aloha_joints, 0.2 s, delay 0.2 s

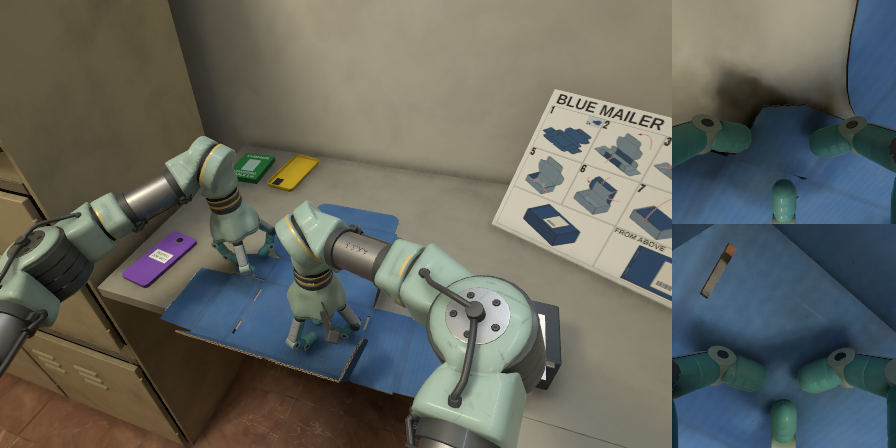R joints 108 12 -109 84 -98 93 121, 528 -23 -3, 1 0 -100, -14 99 0, 24, tips 0 -22 127, 17 9 127, -17 9 127. L joints 92 24 -78 61 -129 118 -32, 630 169 16, 2 -13 -99, 87 -48 9, 43, tips 0 28 133, 29 -17 135, -24 -14 133. Torso joints 133. Base. Camera 136 -226 615, 71 29 -64, 34 -94 -5
[1.610, 0.420, -1.369, 1.064, -2.252, 2.064, -0.551, 0.30, 0.000, 0.028, 0.133, 0.029, -0.017, 0.135, -0.024, -0.014, 0.133, 1.892, 0.208, -1.900, 1.462, -1.718, 1.616, 2.119, 0.17, 0.000, -0.022, 0.127, 0.017, 0.009, 0.127, -0.017, 0.009, 0.127, 0.133, 0.000, 0.000, 0.000]

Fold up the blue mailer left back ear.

[1.652, 0.415, -1.335, 1.178, -2.285, 2.037, -0.428, 0.20, 0.000, 0.027, 0.133, 0.021, -0.012, 0.131, -0.024, -0.014, 0.133, 1.870, 0.207, -1.906, 1.461, -1.723, 1.602, 2.123, 0.27, 0.000, -0.026, 0.132, 0.023, 0.014, 0.132, -0.023, 0.013, 0.132, 0.133, 0.000, 0.000, 0.000]
